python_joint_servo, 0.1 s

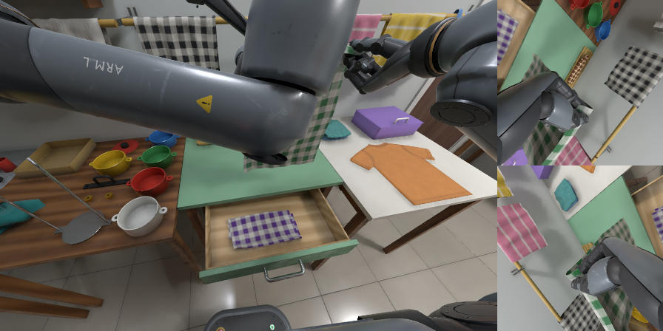R joints 16 80 24 143 67 -76 -151, 518 -265 1245, 92 34 19, 27 -22 -94, 0, tips 17 39 124, 24 50 125, 6 46 124, -14 43 56. L joints 116 47 -74 129 59 -101 -93, 499 -46 1246, 97 -16 20, -23 -27 93, 0, tips 16 -39 124, 24 -50 125, 6 -47 124, -14 -43 56. Torso joints 563. Base. Head -6 45. Camera 131 -8 1321, 71 -7 -70, -10 -100 0
right.servo_j([0.274, 1.401, 0.413, 2.501, 1.170, -1.327, -2.637])
right.gripper.move(0.000)
right.move_thumb(0.017, 0.039, 0.124)
right.move_index(0.024, 0.050, 0.125)
right.move_middle(0.006, 0.046, 0.124)
right.move_ring(-0.014, 0.043, 0.056)
left.servo_j([2.032, 0.821, -1.288, 2.245, 1.031, -1.763, -1.623])
left.gripper.move(0.000)
left.move_thumb(0.016, -0.039, 0.124)
left.move_index(0.024, -0.050, 0.125)
left.move_middle(0.006, -0.047, 0.124)
left.move_ring(-0.014, -0.043, 0.056)
torso.move(0.563)
base.move(0.000, 0.000, 0.000)
head.move(-0.099, 0.781)

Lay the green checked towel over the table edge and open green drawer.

right.servo_j([0.375, 1.282, 0.341, 2.503, 1.105, -1.429, -2.674])
right.move_thumb(0.021, 0.067, 0.112)
right.move_index(0.023, 0.035, 0.118)
right.move_middle(0.006, 0.034, 0.117)
right.move_ring(-0.013, 0.042, 0.057)
left.servo_j([2.030, 0.823, -1.289, 2.245, 1.027, -1.762, -1.621])
left.move_thumb(0.020, -0.066, 0.112)
left.move_index(0.023, -0.036, 0.118)
left.move_middle(0.006, -0.035, 0.117)
left.move_ring(-0.013, -0.042, 0.057)
